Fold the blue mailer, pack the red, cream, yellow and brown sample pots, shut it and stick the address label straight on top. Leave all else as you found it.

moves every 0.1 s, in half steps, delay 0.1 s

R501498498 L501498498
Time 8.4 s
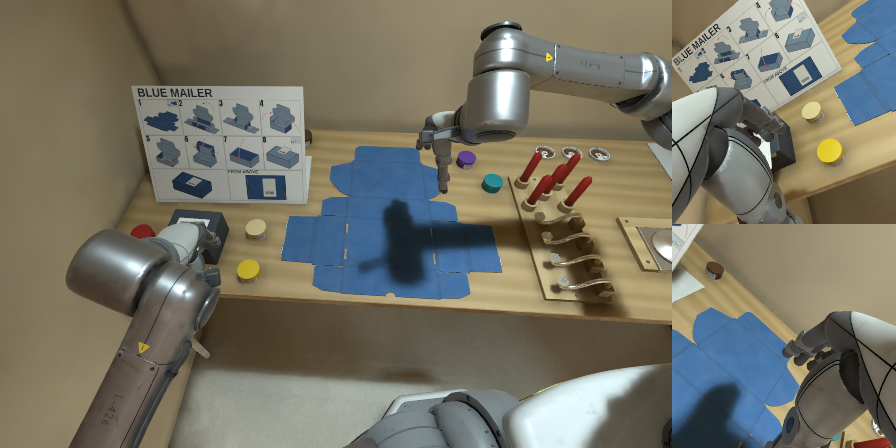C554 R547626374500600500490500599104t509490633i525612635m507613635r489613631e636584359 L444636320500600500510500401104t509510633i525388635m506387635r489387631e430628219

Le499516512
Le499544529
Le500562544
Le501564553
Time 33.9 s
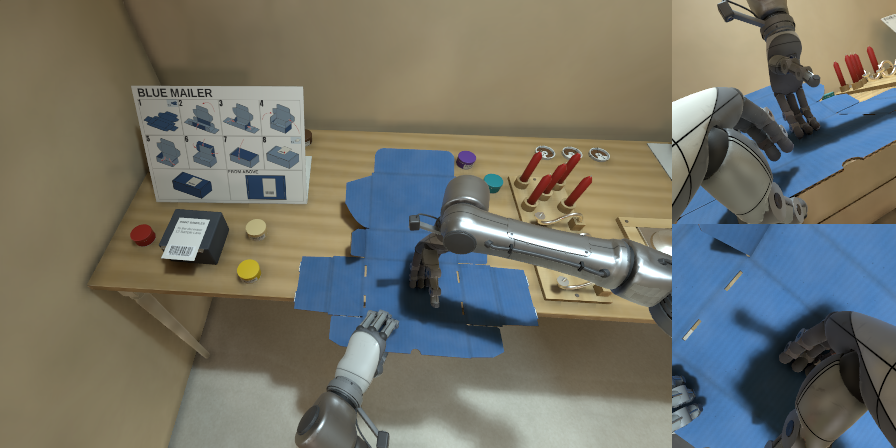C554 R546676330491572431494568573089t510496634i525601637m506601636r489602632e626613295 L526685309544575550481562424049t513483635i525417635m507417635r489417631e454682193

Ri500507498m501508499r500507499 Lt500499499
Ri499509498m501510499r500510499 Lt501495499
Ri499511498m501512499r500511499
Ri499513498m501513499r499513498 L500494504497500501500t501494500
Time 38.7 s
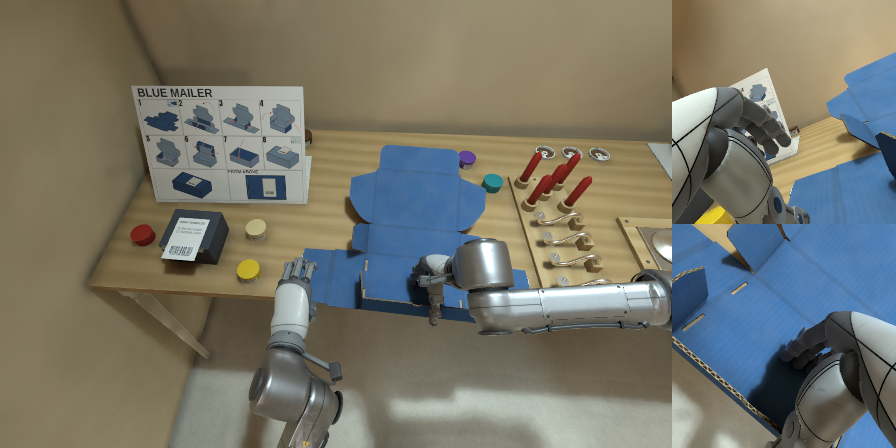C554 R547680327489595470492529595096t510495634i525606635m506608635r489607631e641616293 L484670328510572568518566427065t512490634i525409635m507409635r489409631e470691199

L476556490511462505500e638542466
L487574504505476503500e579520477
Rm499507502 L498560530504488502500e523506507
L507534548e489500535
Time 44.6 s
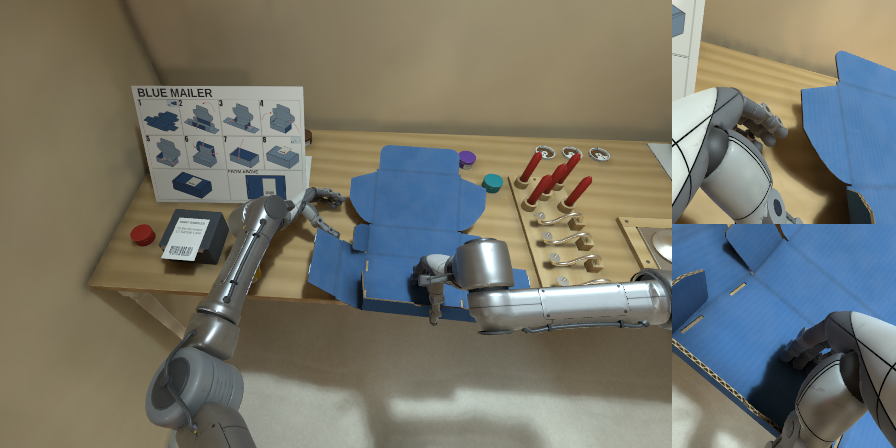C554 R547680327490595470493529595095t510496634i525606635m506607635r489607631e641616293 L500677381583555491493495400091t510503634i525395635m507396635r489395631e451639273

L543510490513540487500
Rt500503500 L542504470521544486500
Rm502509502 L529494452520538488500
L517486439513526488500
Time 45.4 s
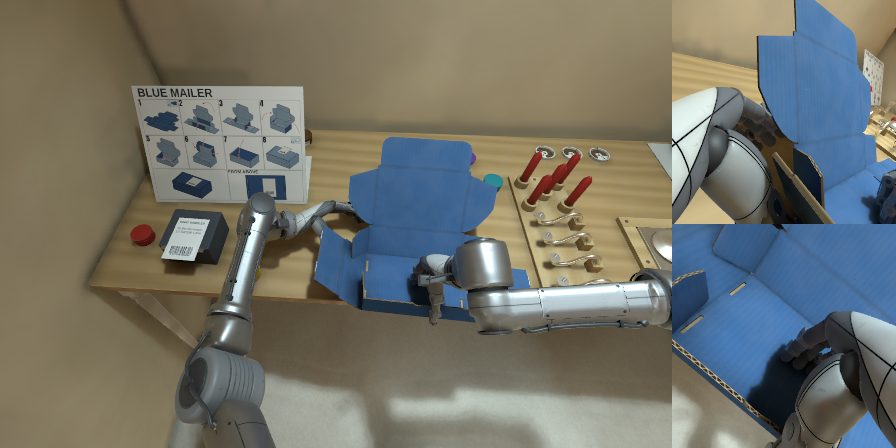C554 R547680327490595471493529595094t510496633i525606635m506607635r489607631e641616293 L512674362581541458454501411091t510503634i525395635m507396635r489395631e457644275

L523498458459508493500
L516496454470504494500
Rm502511502 L513496457480500495500i500504501
Rt501504501 L507496472488498496500
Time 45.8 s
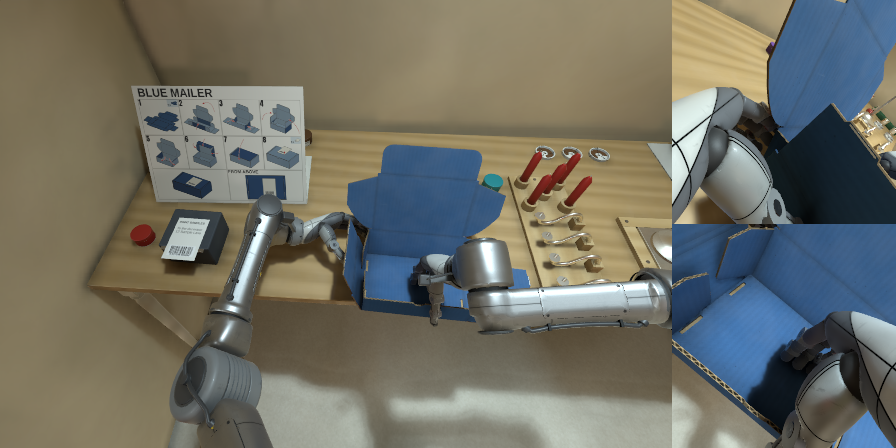C554 R547680327490595470493529595096t509494634i525606635m507606635r489607631e641616293 L515673354581527448451484415092t510502634i525392634m507395635r489395631e453644272

L505500489496500498500i500505501
Rt501504501 Li500505501
Lm500503500
L504500497i500505501
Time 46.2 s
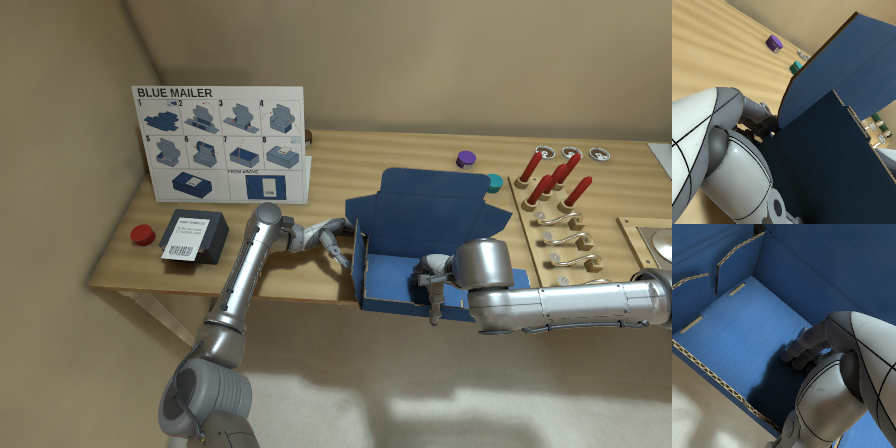C554 R547680327490595471493529595096t509495634i525606635m506606635r489607631e641616293 L515673352582524448451482415092t510502634i525394635m507394635r489394631e452645271

Rt501505500
Rm502511501 Lt500501500i500505501m500503501
hold
Rm502512502 L504496500494500504500m500504501
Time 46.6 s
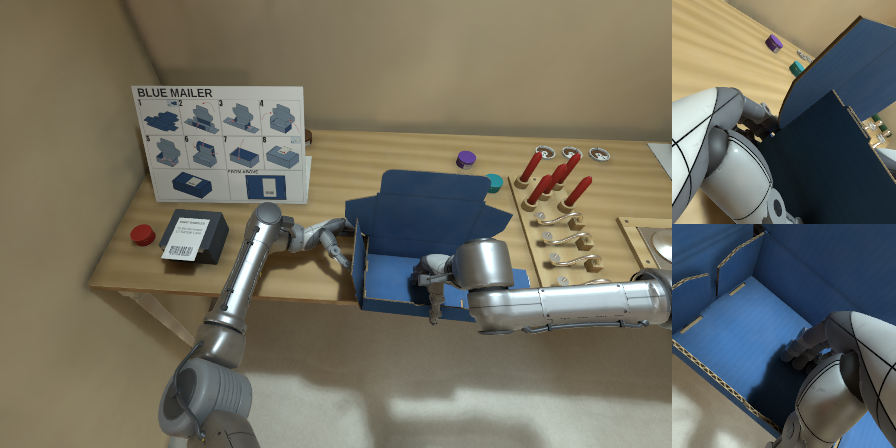C554 R547680327490595471493529596093t510498633i525606635m506606635r489607631e641616293 L515673352582524448451482415092t510503634i525396635m507394635r489395631e452645271

Rt500501501 L507484508473500513500
L511474514459496520500t500499501
Rt500501501m502512501 L515472514455488522500
L515476510463476520500i500501501
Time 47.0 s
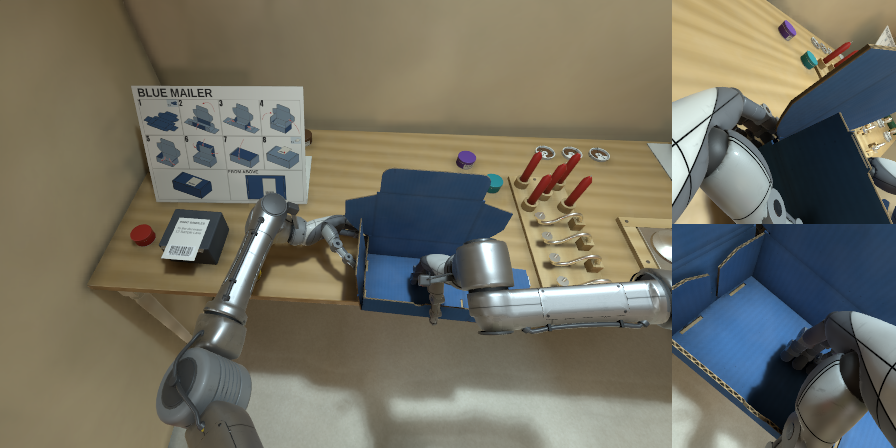C554 R547680327490595471493529596094t510496634i525606635m507606636r489607631e641616293 L517669354581520445456459420091t510504634i525398636m506395636r489393631e451638275

Rm502513501 L513484502479462512500t500501500m500502500r500501500e447478467
L513492493496454504500t500496501
Rm502513500 L513502484513454497500t500493501i500502500
Rt500502500 L513510479530458495500t500491501r500503501
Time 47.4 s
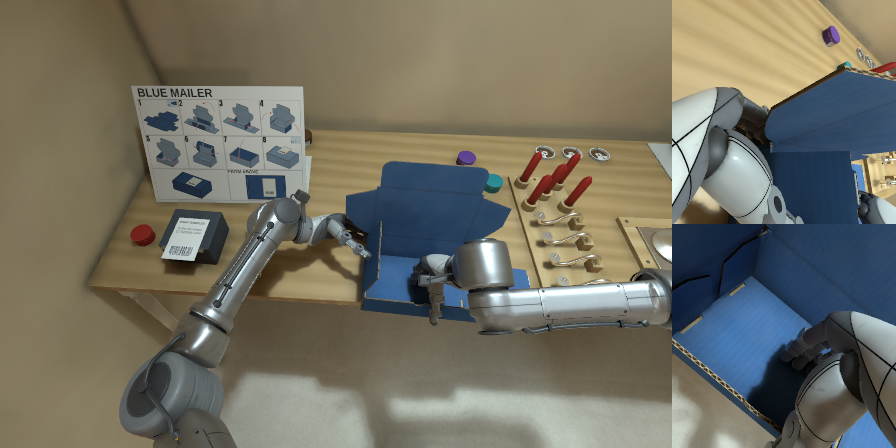C554 R547680327490595471493529596095t510496634i525606635m506607635r489607631e641616293 L520667354593521471485449415088t510502635i525399637m506396636r489391631e439635264

L512516477541466494500t500492501i500503500m500502500
L509516478540478496500t499493501r500503501
L507512486524488496500t499494500i500503500m500503500
Lt499498500i500503500m500502500
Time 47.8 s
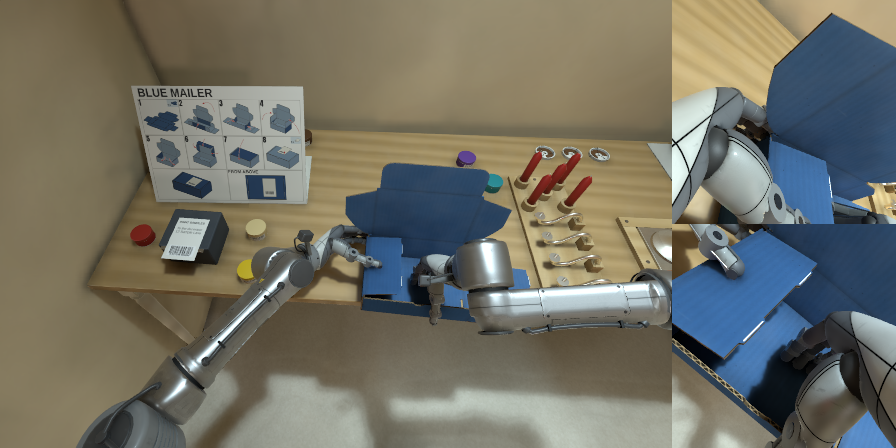C554 R547680327490595470493529595095t510496634i525606635m506607635r489607631e641616293 L521669352597522492499470404079t511494636i525400637m506396635r489392631e433639252

Lt499501500i500502500r500501500
Lt499503499i500501499
R500520487i500497500m501501501r500498500 Lt499505499i500499499m500501500
R501494480t500501500i500494500m500495501r500494500 Lt499506499
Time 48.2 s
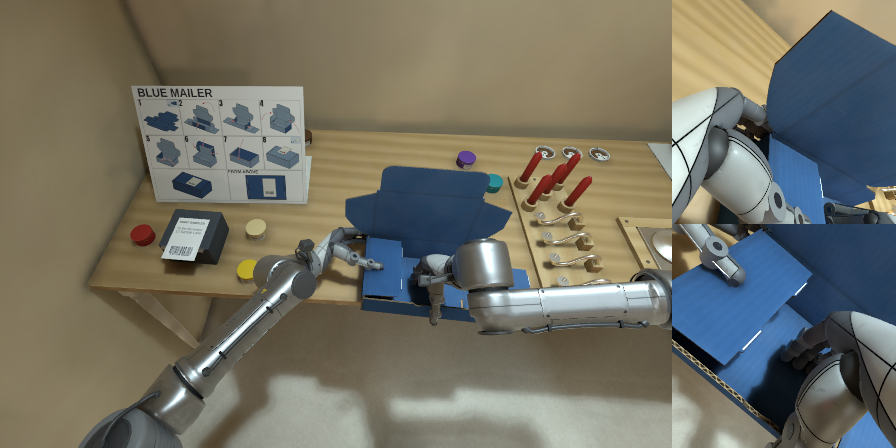C554 R547680327490595470493529595095t510496634i525606635m507607635r489607631e641616293 L521669351597521493500472404079t511494635i525401636m506397635r489392631e433639252

R498470477494502504500m500493501r500491500 L503502499t499506499
R496450482513512506500i500496500m500489500r500495500 L503500499i500496500m500499500
R493442487529522508500i500496500m500496500r500496500 Lt499505499i500495500m500498500r500502500
R487450491538526508500t500501500i501500500m500501500 L503500499t499505499
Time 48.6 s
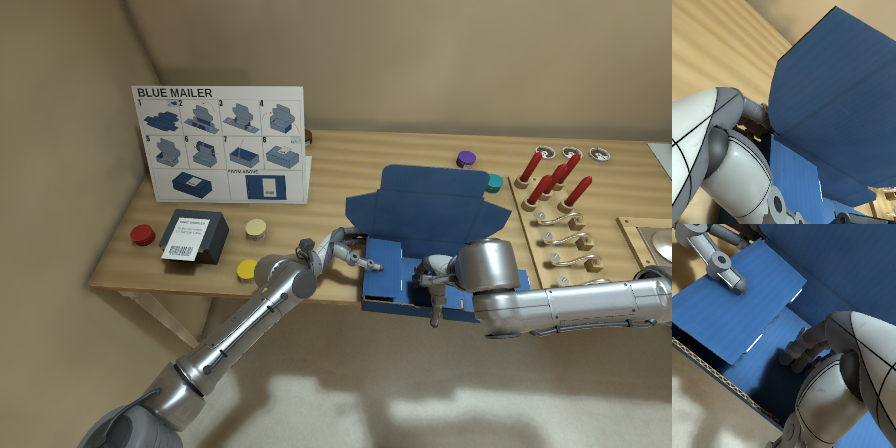C554 R546673324485596477499524597087t510497634i525600636m507599635r489599631e643613293 L522670352598521493500471404086t510499634i525398635m506397635r489393631e432639252

R479462496542528505500t500513501i500495500m500498500 L502502501504500502500t499505499
R470470498542530501500t500501500i500499500m500499500e438504507 L502502501
R453476499538534497500t500502500i500498500m500497500e409500508
R428486502527538496500t500501500m500498500e373504503 L500500500
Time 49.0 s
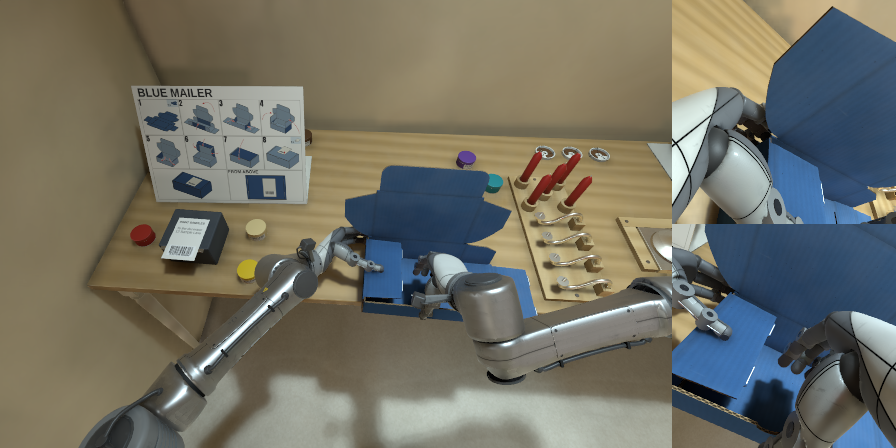C554 R539664325483598513523491597080t510501634i525597636m507598635r489597631e631614295 L522670352597522493500471404091t510503634i525395635m507396635r489395631e433639252

R420504502515536496500t500510501i500495500m500497500e367490498 L502502501
R445528503507526499500t500499500i499500500m500499500e403492493 L502502501504500500500
R474536503502516501500t500500499i500501500e448508492 L500496504497500501500
R492522498t500502500i500499500m500499500 L498488513479504503500
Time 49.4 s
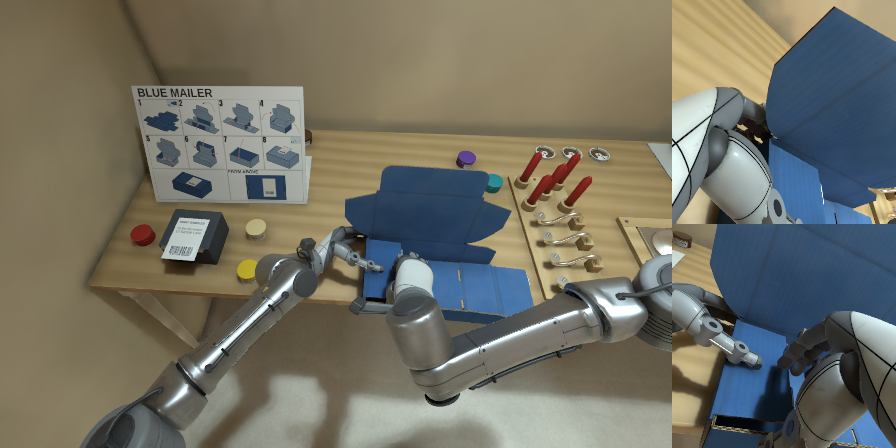C554 R527668327488597522542484590074t511505635i525595636m507596635r489597631e611614294 L522670353598521493499472404093t510504633i525395635m507396635r489395631e433639253

R499506497502502501500t500513500i500493500m500496500 L495480520470514503500t500499500
Rt500501500i500501500m500499500 L488486519479530503500t500498500
R501500498500500500500t499496499 L487494513489542504500
Rm500501500 L487498509496548503500
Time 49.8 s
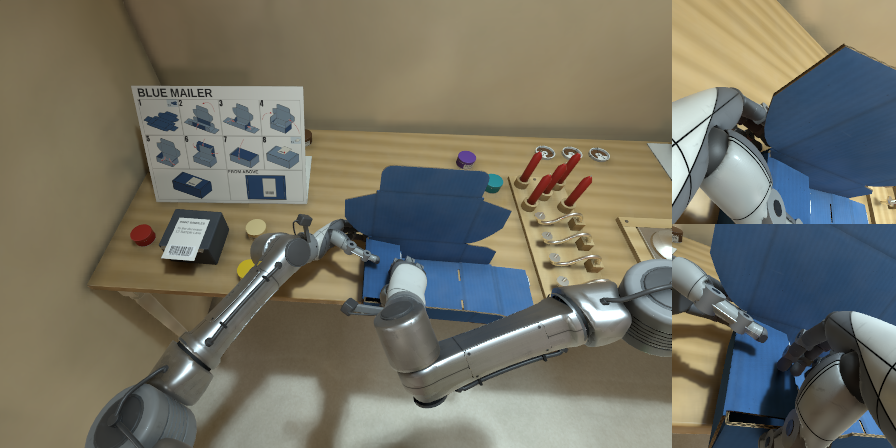C554 R527669327488597523544484589069t512510634i525593636m507596635r489597631e609614293 L520668356595520475486455412092t510503633i525395635m506395635r489395631e440638264

L488500505503548499500
Rm500501500 L489506504511546496500
L492512498521536493500
L495518488533514488500
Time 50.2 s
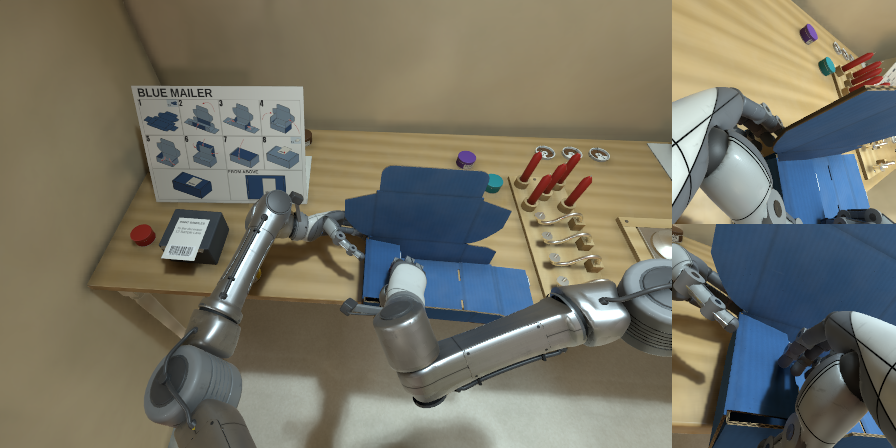C554 R527669327488597523544484589075t511505634i525596636m506596635r489597631e609614293 L516669356580520444454462420091t510503633i525395635m506395635r489395631e454638276

Rm500501500 L494524481540498482500
R500498496 L495526479542492479500e491550460
L496522485536492482500
L499512493521494490500
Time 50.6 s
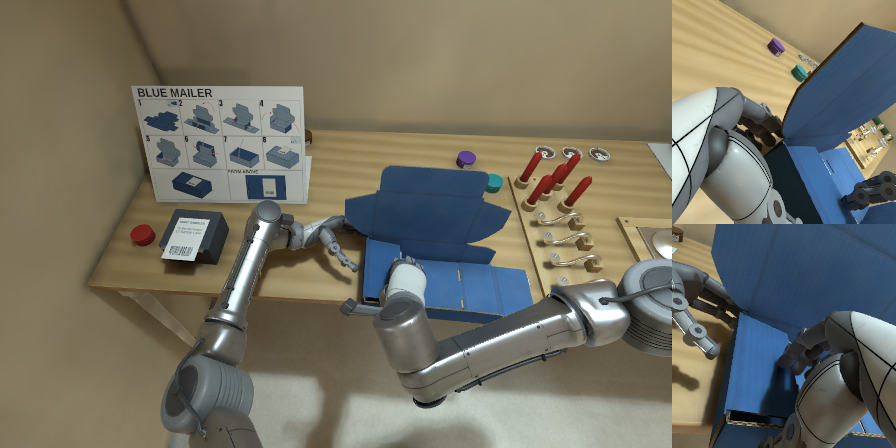C554 R527669327488597523544484589076t511505634i525596636m506598635r489597631e609614293 L515674353584524452453490412091t510503633i525395635m506395635r489395631e452648268

Rm500500501 L502502496
Rm500500501
Rm500500501
hold
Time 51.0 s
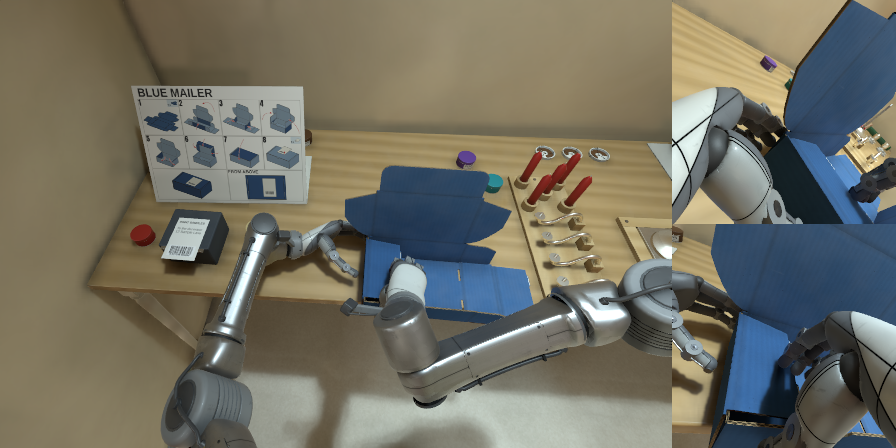C554 R527669327488597523544484589076t511505634i525596636m507597636r489597631e609614293 L515675353586525455454497411091t510503633i525395635m506395635r489395631e452649267

hold
R499500497 L503496495
hold
Rm500499500 L502496496
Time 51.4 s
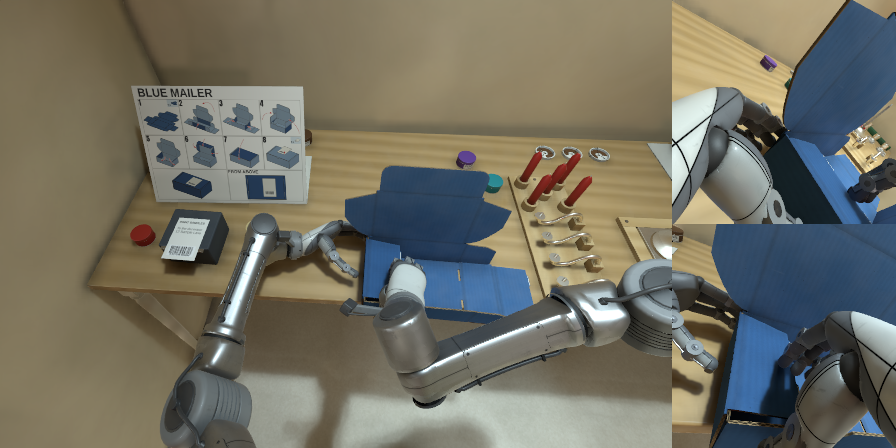C554 R526670327488597523544484589076t511505634i525596636m506598636r489597631e609614293 L515675352586524455454496411091t510503633i525395635m506395635r489395631e451649267

Rm500499499 L503496499500502500500
hold
Rm500498499 L502498496500500500500
R496506503490500506500m500498500 L502500492501496498500
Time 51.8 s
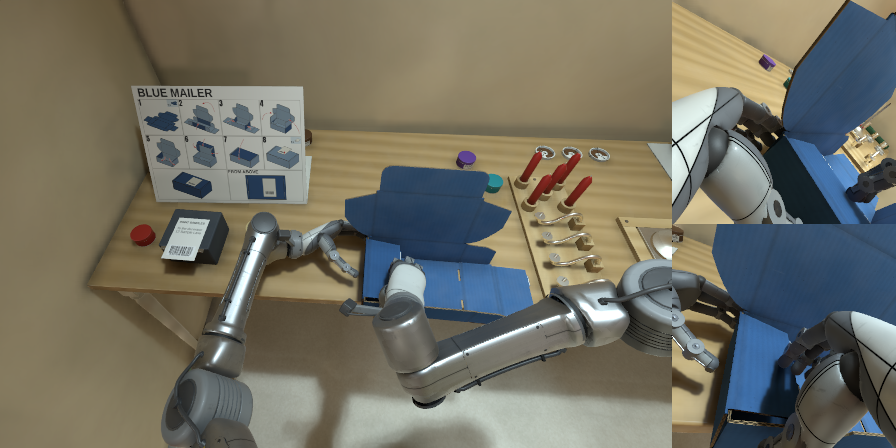C554 R526670327488597523544484589076t511505634i525596636m506597635r489597631e609614293 L515675352585524454454496412091t510503633i525395635m506395635r489395631e452649267

R488514510476502512500 L504500488504494497500
R485518517468498515500 L507502486505492498500
R486520520467490517500 L505502485505492498500
R486516515470478514500m500501500 L505500487504494497500i499502500
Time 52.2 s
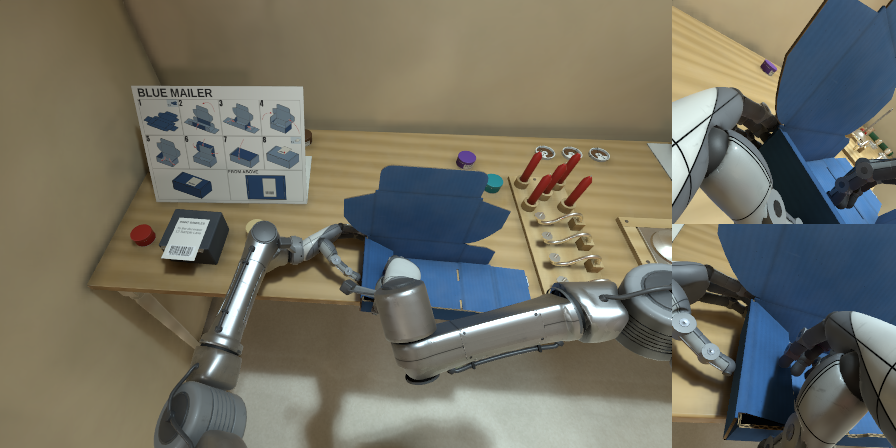C554 R523674329479598502542507590075t511505634i524596636m506596635r489597631e611617293 L516675350588524460459500409092t510503633i525393635m506395635r489395631e449652262

R485514508477468511500 L506498492503494499500
R482510504483460507500t500502500e514494503 Li500504501
R480508504488458505500 L505498494500496500500t500499501
R481504502494466504500i503500500 L503500495500492500500
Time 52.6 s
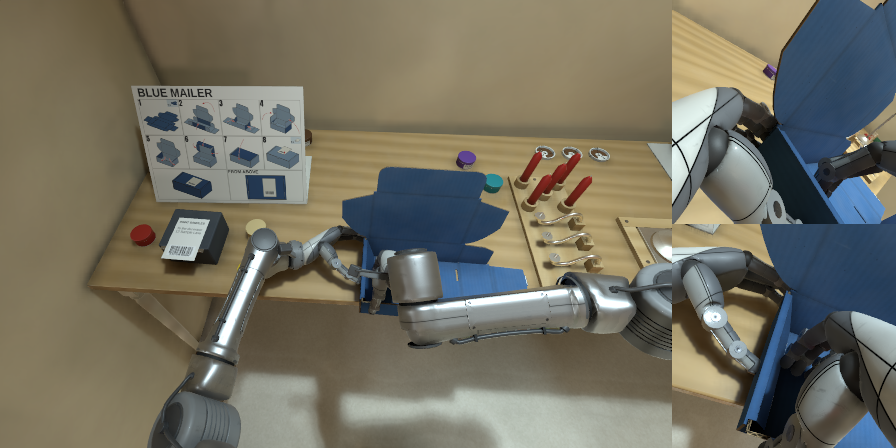C554 R519676331477596482516522596077t511503633i521596635m506596635r489597631e615617294 L516675350589525463461501408095t510505633i525394635m506395635r489395631e447653260

R482504500496478503500t501504501i503500500 L498500495501490498500i500504501
R486504497499488502500i505501500 L498500495501492498500t501493502
Rt501505501 Lt501491502
Rt501506501i506502501 Lt501490502
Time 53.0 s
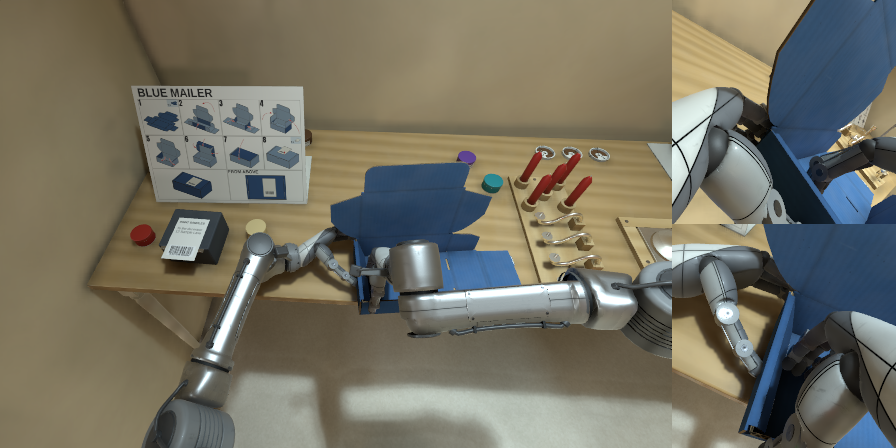C554 R518676331479595479507523597077t511503634i520596635m506597635r489597631e614616294 L514675350591525466465501406097t509508633i524394635m506395635r489395631e446653257

Ri507502501 Lt502489502i500504501
R493502496t501506501i508502501 Lt502488502
R491500496511494501500 Lt502487502
R490494493524490501500t501506500i509502500 Lt502486502i501505500
R492490494521490502500i509501499 Lt502486502i501506500
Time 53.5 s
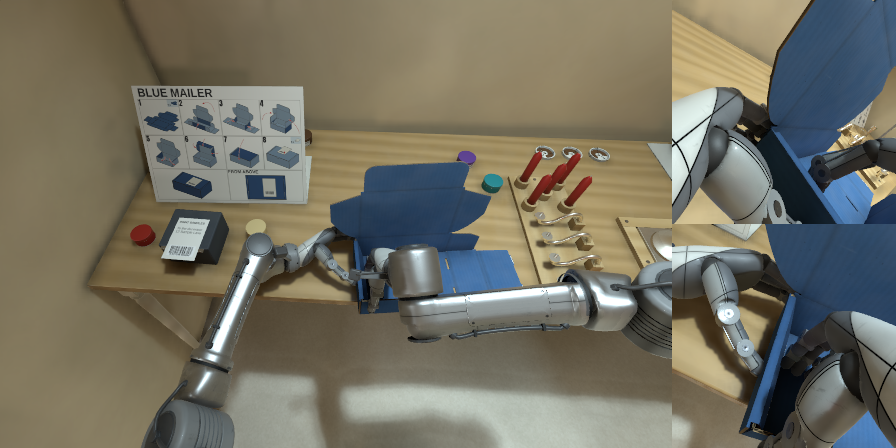C554 R517675331479597489504513599075t511506634i525598636m506597635r489597631e615616294 L514675350591524466465501406095t509506633i525394635m506395635r489395631e446653257

Ri508499499 L512500495500496500500t502486502
R497494496504498502500i506498500 Lt502486502i500507501
R496494496 Lt502486502
hold
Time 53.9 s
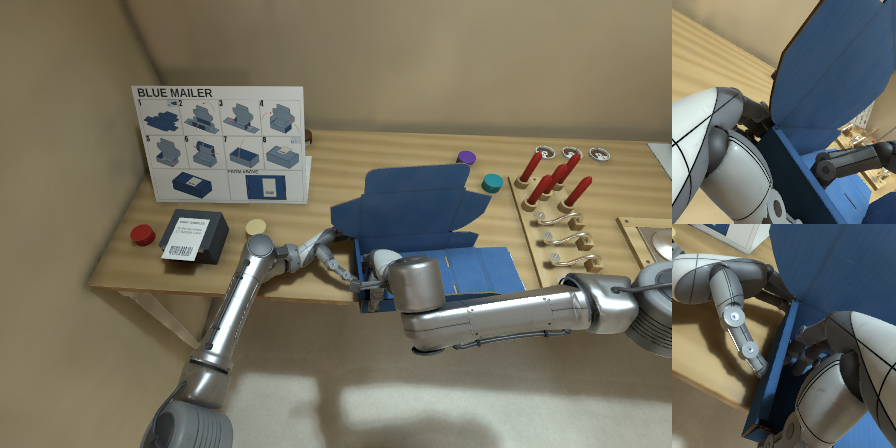C554 R517675331480597490504511599075t511506634i527598635m506597635r489597631e615617294 L514675350591525467466500406094t510505633i526394635m506395635r489395631e445653257

Ri503498500 Lt502485502i499507502
hold
R497494496502500501500t500503500i502497500 L514500498501502498500t502484502i499508502
R499494497502506501500 L518500500501508498500i499508501
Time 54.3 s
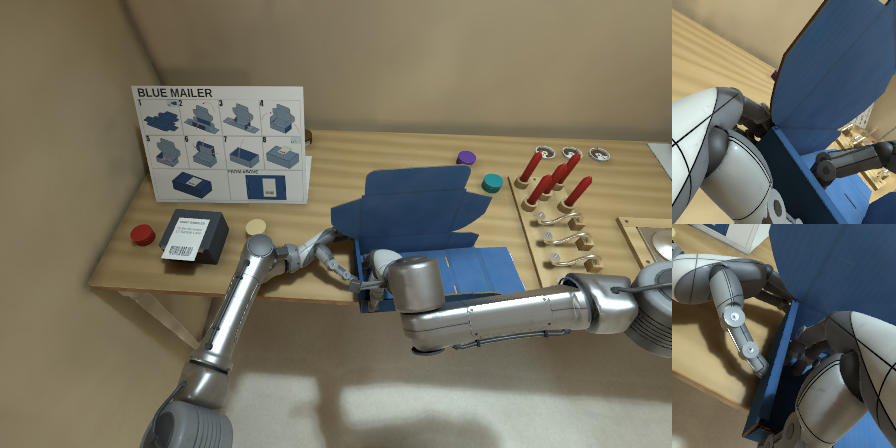C554 R517675331480597491506511599075t511506634i526598635m506597635r489597631e615617294 L514675350591524465464501407092t510503634i525395636m506395635r489395631e446653257

R499494497502510501500i502496501 L519500503500510500500
R499496497501510503500t500502501 L519500503500512500500t502485502i499507501
R501496498502512501500i501495501 L518498500502512501500
R501496498502512501500 L518498500502512501500
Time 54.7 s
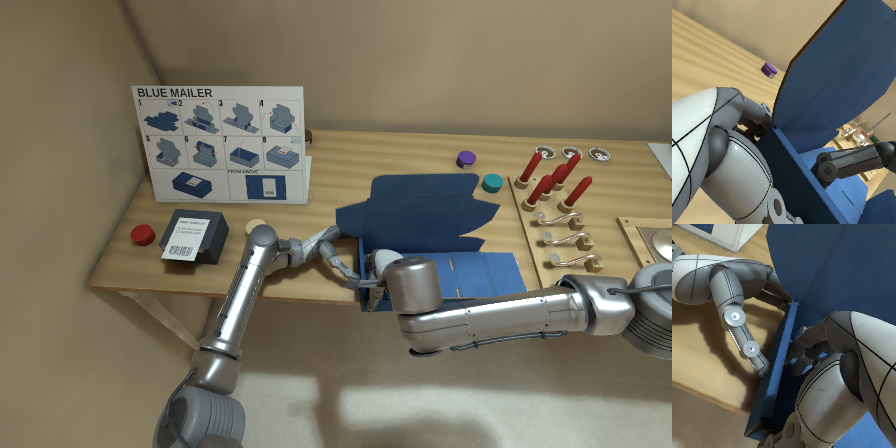C554 R518675331479597493514511598076t511506634i526599636m506597635r489597631e614618293 L516675351587524458457501410091t510502634i525395635m506395635r489395631e450652263

Ri501494500 L514498498
R500496496502502501500 L510500498500502500500t502486501i499507501
R500496496i501494500 L508498497
Rt500502499
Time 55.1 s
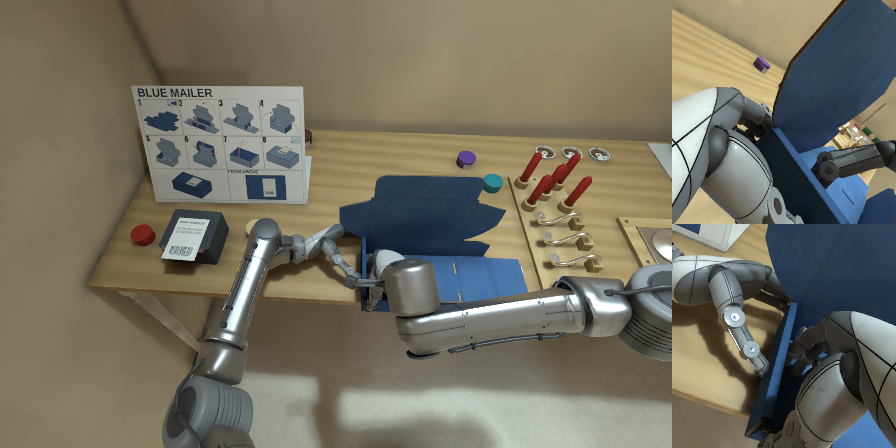C554 R518675331478597494517510598075t511506635i526597635m506597635r489597631e613618293 L517675351586524455453501412090t510501634i525395635m506395635r489395631e452652265

Ri501495500 Lt502487501
R496496494500502500500 L507498495500504500500
R495496488500506500500i501495500 L508498488500508500500i498508501
R498504486493496501500e500498500 L507498490500506500500t502488501
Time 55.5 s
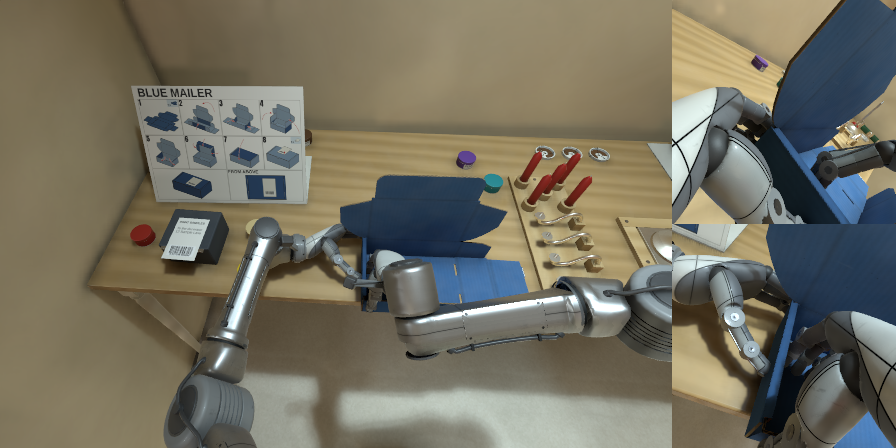C554 R518675330478597494520511597075t511505633i525596635m506597635r489597631e612618293 L517675350584524452450500413090t510501634i525395635m506395635r489395631e453651266

R501516485480478504500 Lt502489501
R503524486474466503500
R502528487472462502500i502496501 L506498496i499507501
R501526485479468503500 Lt502489501
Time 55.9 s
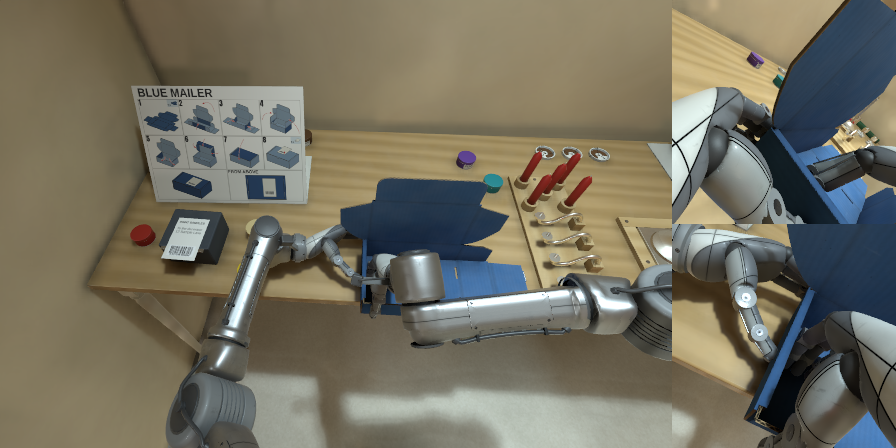C554 R519679328481595474501526596074t511506633i523595635m506597635r489597631e616618293 L517675349584524451450501414089t510501634i524396635m506395635r489395631e453651266

R502524483487476503500t500502501 Lt502490501i500507501
R501498498500500500500i504498501 L501498498
Ri505498501
Li500506501
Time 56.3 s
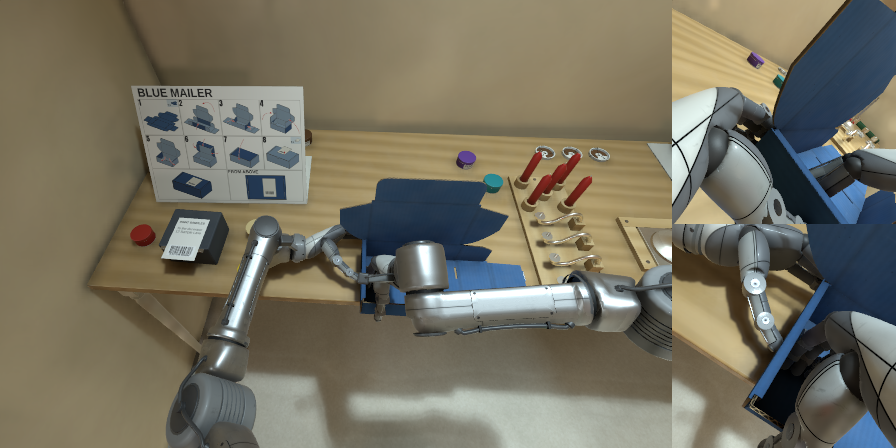C554 R519680328482594471497529596074t511505634i525594636m506597635r489597631e616619294 L517675350584524451450501414089t510500634i525396635m506395635r489395631e453651267

Ri503500500 Lt501492501
hold
Ri503500499
R499506493497492501500i503501499 L493498496499486502500t501493502
R499518484494484504500 L475498496498466504500
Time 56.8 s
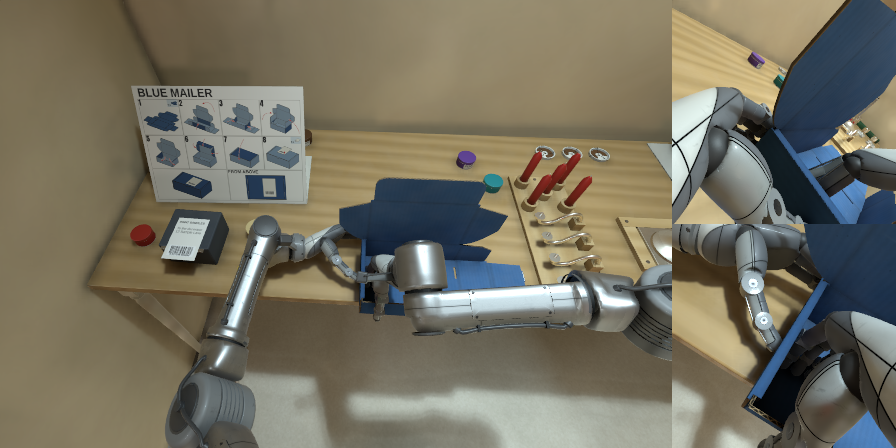C554 R519680328482594471496529596074t511505634i525594636m506597635r489597631e617619294 L517675350584524452451500413089t510501634i525397636m506395635r489395631e451651265

R498522481494484504500 L459496497497452505500
Ri503500500 L450494497497446505500t501496500i499502500
Ri502500500m500499501 L454480481504456515500t500503499
L467460454511474532500t499507499i500498500e406410433
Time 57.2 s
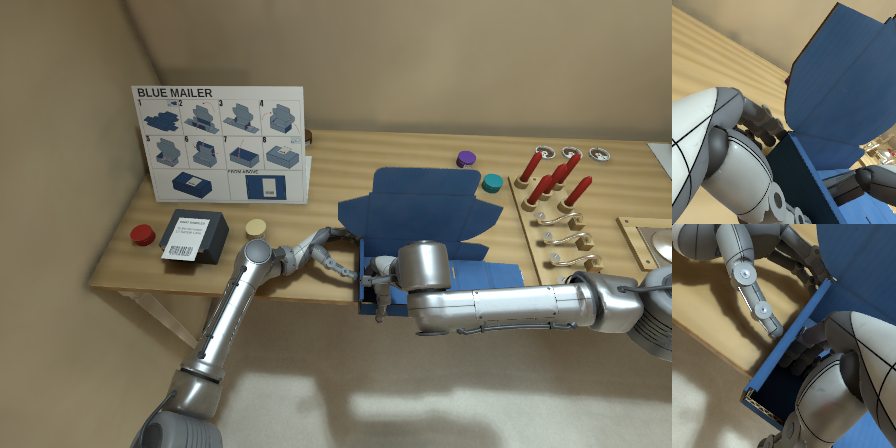C554 R519680326483594470490529595075t511506634i525596635m507597634r489597631e618619293 L508675350594529482483497402080t511494635i524401636m506395635r489395631e435649247

Rm499500502 L486446439513488545500t499507499i501495500
Ri502500501 L502446438513496549500i501495499
L522450453510502547500t500502499
Rr499500501 L545458473507502544500
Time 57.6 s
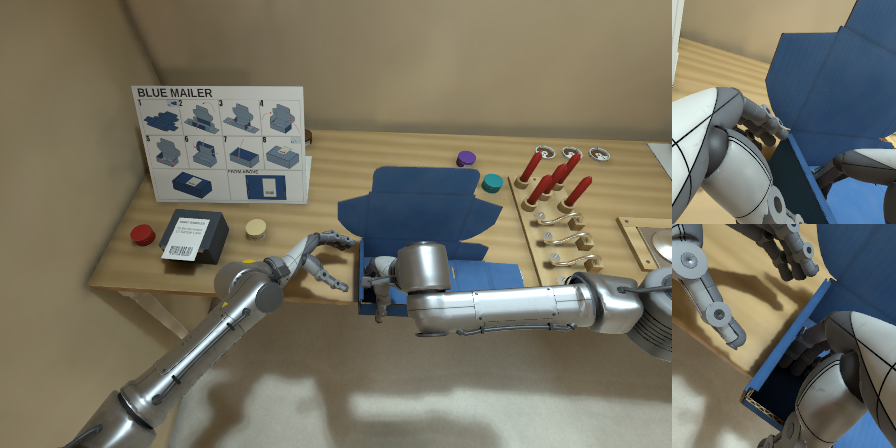C554 R519680326483594470489528595075t511506634i525596636m507596635r489597631e618619293 L506664338577563494490503401090t510502634i525396635m506395635r489395631e420619240

Ri502500500m499500502 L554474491505500538500
L547498501504500531500
Rr499501501 L536520505502500523500
Ri502501500 L519530503
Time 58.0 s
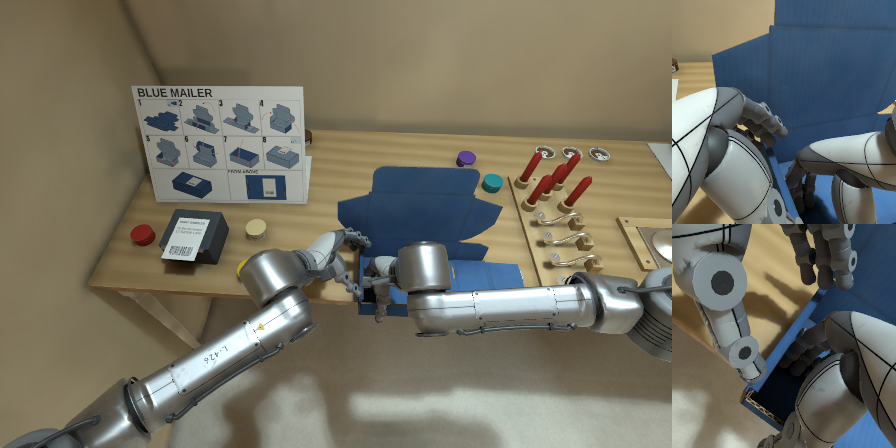C554 R519680327483594470489528595074t511505634i525596636m507596635r489596631e618619294 L514663337561579496489503401090t510502634i525395635m506395635r489395631e423622246

Rt500502500 L506530501
L501528498
Rm499500502
Lt500501500r499499501
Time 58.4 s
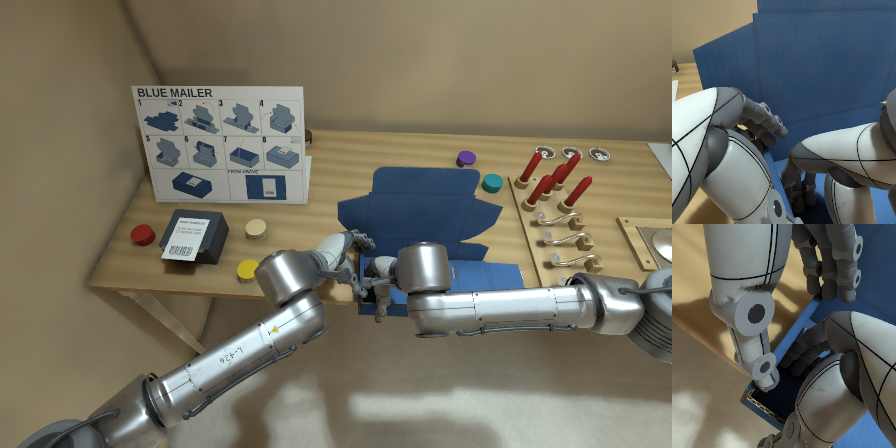C554 R519680326483594470489528595074t511507634i525597636m507597635r489597631e617619293 L515664337559581497490503401090t510502633i525395635m506395635r490395631e424623247

Lr498499501
Ri502500500r499501501
R499516488t500498500i502502500m499503502r499504501
R504498488490498502500t499493500i502507500m499508502r499509501 Lt500501501r497498501
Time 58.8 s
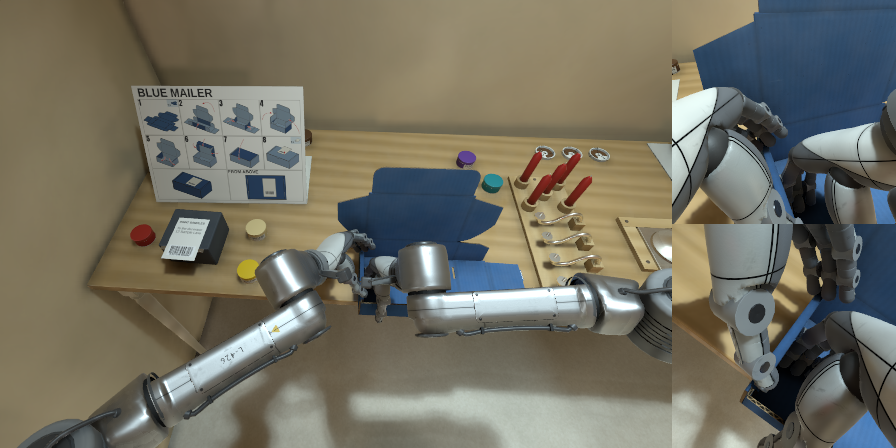C554 R520680326483594470489528595076t511506634i525598635m507598636r489598632e617619293 L515664337558581497491503400091t510502633i525395635m506395635r490396631e424624247

R513478491490494502500t498489499i502511499m499512501r499512500
R530458499494482499500t498488500i502513499m499515500r500515499 Lr497498501
R543442504499470497500t498489499i501511499m500512499 L503522495503502499500r499500500
R551438506501464498500t499494499i499503500m501505499r501504499e549448509 Lr501501500
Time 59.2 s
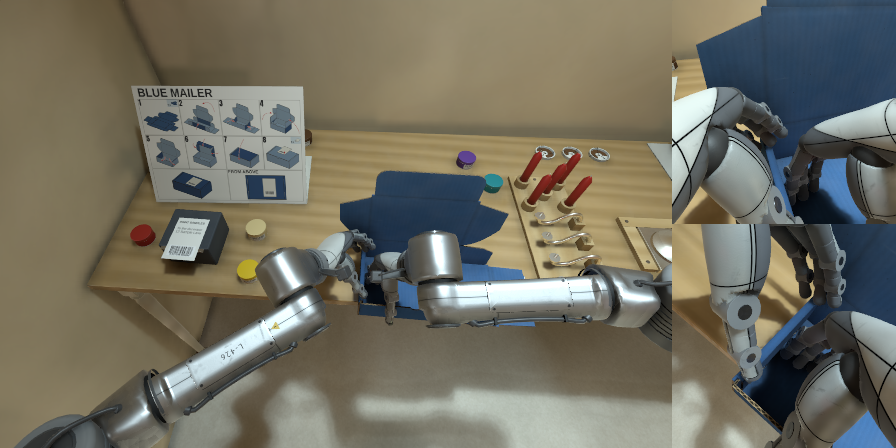C554 R526671326490593466474530592104t509491633i527614634m506615636r488615631e624614295 L515665337558581496490502401092t510504634i525395635m508395635r487394632e424623248

R550448507503460499500i498500500m501499499e546458505 L503520495504502502500t500498500
R535470511508458502500e538480501 L502520496503500508500m498500501
R518490513513460506500i499500500 L504518496504498515500
R512500517513460509500 L504516496504498518500
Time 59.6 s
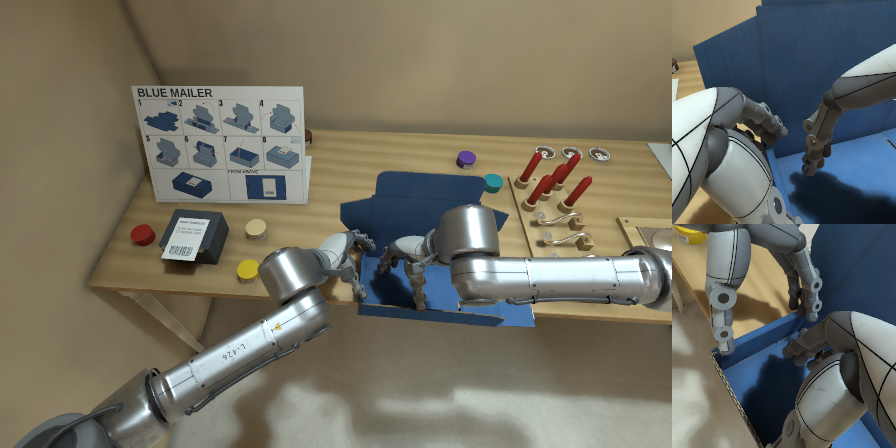C554 R533665329497596471447523581104t509490633i525613635m507613635r489614631e633609295 L515665337551586496490502401092t510503634i525395635m507395635r488394632e425623249

R513500518512460511500 L503514495504500518500t500498500
R512498515512458511500 L503514495503498517500
R512500515514458512500 L503512495503498517500
R512500515514460512500 L503510495503498517500m498502500
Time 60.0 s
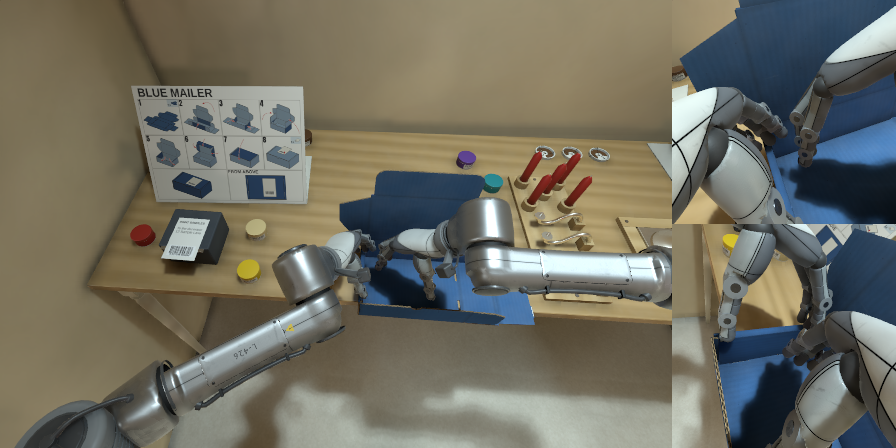C554 R535666332497598479425512565104t509490633i525612635m507613635r489614631e639611294 L516665337541591498491502400092t510502634i525395635m507394635r488394632e426623252

R512498515514460512500 L503508495503498517500
R512498515514460512500 L503508495504498520500
R512500513513464509500 L503510495503500517500t500499500m498503501r501500499
R508500506508480506500 L503518495501500512500
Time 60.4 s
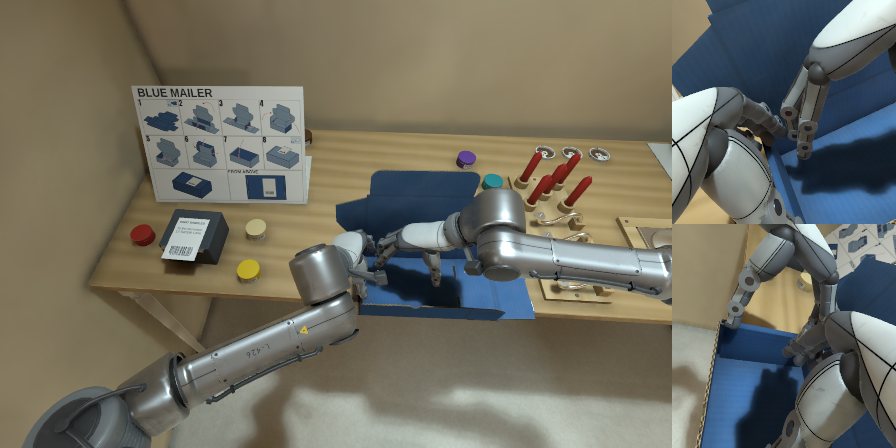C554 R537666336494599488408500540104t509490633i525612635m507613635r489614631e642612294 L516665337529596500491502400091t510502634i525395635m506394635r488395632e429623256

L498526495m499503501
Lt500499500m499503500
L497526496m499504500r501501500
L499526497500500500500
